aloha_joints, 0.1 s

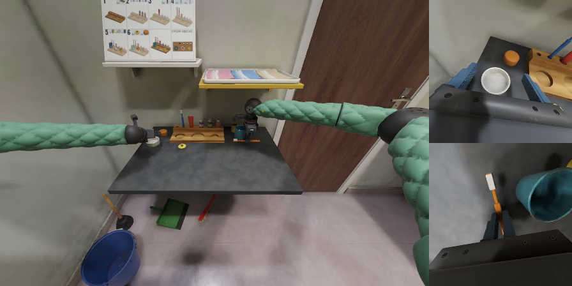R joints 95 40 -100 92 -89 80 -38, 863 -191 40, 5 2 -100, 100 0 5, 11. L joints 108 61 -124 115 23 -51 -88, 864 377 82, 86 8 -50, 9 -100 0, 99. Torso joints 539. Base. Head 0 34. Camera 151 2 515, 82 0 -57, 0 -100 0
[1.893, 1.070, -2.161, 2.006, 0.406, -0.896, -1.533, 0.90, 1.650, 0.701, -1.746, 1.612, -1.549, 1.388, -0.667, 0.10, 0.539, 0.000, 0.000, 0.000, 0.000, 0.602]

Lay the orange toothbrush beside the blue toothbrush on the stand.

[1.893, 1.070, -2.161, 2.006, 0.406, -0.897, -1.534, 0.90, 1.641, 0.721, -1.708, 1.633, -1.515, 1.347, -0.607, 0.00, 0.539, 0.000, 0.000, 0.000, 0.001, 0.602]
